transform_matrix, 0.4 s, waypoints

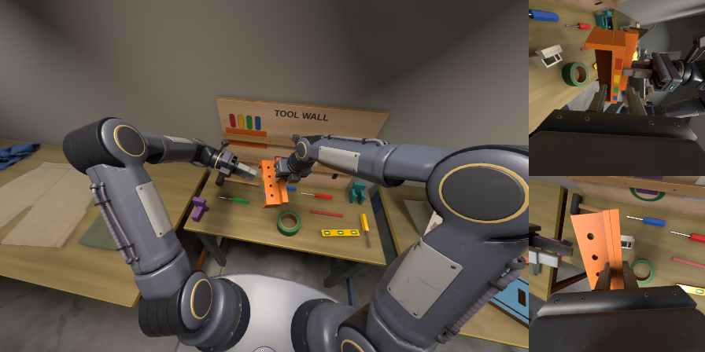R 478 23 1039, 23 33 -91, 35 -90 -24, 20. L 471 134 1050, -6 -93 -36, -24 -34 91, 36. Base. Camera 50 14 1547, 64 11 -76, 17 -99 0
right matrix: 0.907 0.351 0.233 0.478 0.264 -0.905 0.334 0.023 0.328 -0.242 -0.913 1.039; gripper: 0.020
left matrix: 0.970 -0.235 -0.061 0.471 -0.140 -0.336 -0.931 0.134 0.199 0.912 -0.359 1.050; gripper: 0.036
base: 0.000 0.000 0.000

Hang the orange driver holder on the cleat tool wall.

right matrix: 0.907 0.351 0.233 0.478 0.263 -0.904 0.336 0.023 0.329 -0.244 -0.912 1.039; gripper: 0.000
left matrix: 0.970 -0.234 -0.063 0.467 -0.141 -0.335 -0.932 0.073 0.197 0.913 -0.358 1.026
